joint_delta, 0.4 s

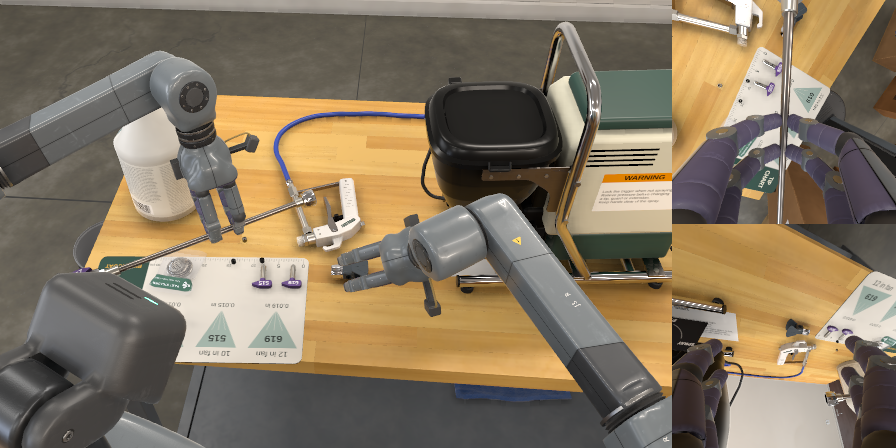R joints 70 54 -68 108 -107 63 102, 647 -52 187, 45 38 -81, -65 76 0, 151, tips 22 -88 176, 22 88 176, -22 87 176, -22 -88 176. L joints 85 61 -80 90 -81 96 -101, 592 247 200, -11 -16 -98, -65 -73 19, 3, tips 22 11 175, 22 -11 175, -22 -12 175, -22 10 175. Torso joints 764. Camera -63 -275 1090, 61 29 -74, 40 -91 -2

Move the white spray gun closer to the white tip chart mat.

R536345476353466507505500t500501500i500499500m500499500r500500500 L510566510553500558338497t500470483i500543471m500542472r500459472
